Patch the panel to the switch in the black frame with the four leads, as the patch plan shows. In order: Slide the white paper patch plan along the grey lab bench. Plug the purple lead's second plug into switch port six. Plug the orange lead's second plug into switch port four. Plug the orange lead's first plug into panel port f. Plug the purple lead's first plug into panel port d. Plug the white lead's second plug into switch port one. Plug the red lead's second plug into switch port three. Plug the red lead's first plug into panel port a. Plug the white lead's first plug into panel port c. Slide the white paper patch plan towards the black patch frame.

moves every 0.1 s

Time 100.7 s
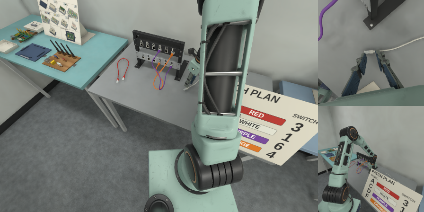C558 R543644381488599510566501575030e526514316

R504503503503449505500
R504503504502450507500
R504504505501450509500e526520521
R503507506500455509500
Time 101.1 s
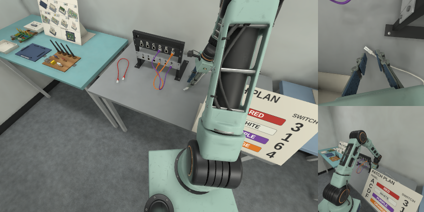C558 R545645383474596498496501600030e538520323

R501508506499462508500
R500508504499474505500
R500507502500486503500
R499503500500495501500
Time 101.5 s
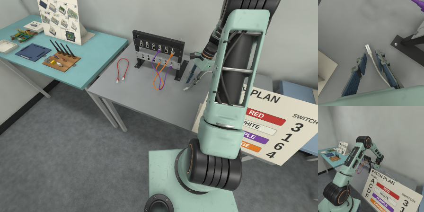C558 R545648385469594485456500590030e544529330

R500501500500499500500
R500500500
hold
hold
R500502500500499500500
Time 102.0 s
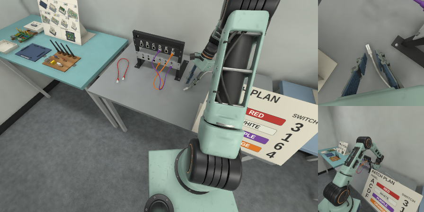C558 R546649385469594484455500589030e544529331

R499504499500497500500
R499505499500496500500
R499504499500496499500
R499504499501496499500
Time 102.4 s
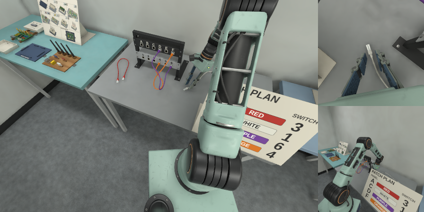C558 R545650385470594483450500587030e544530332

R499505498501496500500
R499505498500496500500
R499505499500497500500
R499504499500498500500
